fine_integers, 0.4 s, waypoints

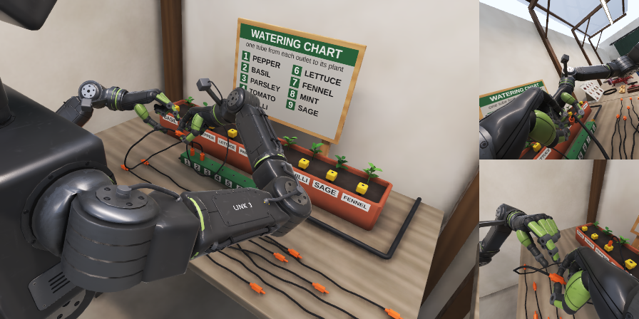R 458 91 204, -54 38 -75, 59 81 -1, 4, tips 16 28 107, 20 50 107, 6 45 62, -10 43 56, -22 42 51. L 450 118 243, 26 -72 -64, -45 50 -74, 22, tips 15 -21 125, 15 -72 126, 6 -43 74, -10 -40 66, -21 -39 60. Base. Camera -97 -470 664, 70 45 -56, 58 -81 8
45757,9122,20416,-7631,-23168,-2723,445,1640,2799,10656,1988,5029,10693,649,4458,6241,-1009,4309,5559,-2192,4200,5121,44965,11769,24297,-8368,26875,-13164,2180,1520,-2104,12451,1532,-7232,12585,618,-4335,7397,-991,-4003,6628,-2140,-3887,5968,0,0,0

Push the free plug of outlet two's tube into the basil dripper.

45756,9127,20418,-7632,-23167,-2722,0,1723,3126,10434,2125,4102,10044,648,4463,6237,-1022,4340,5535,-2154,4197,5123,44916,11230,23966,-7845,27017,-12902,1918,1520,-2404,12451,1532,-6833,12585,607,-4356,7360,-1010,-4006,6656,-2123,-3860,5927,8,1,-1
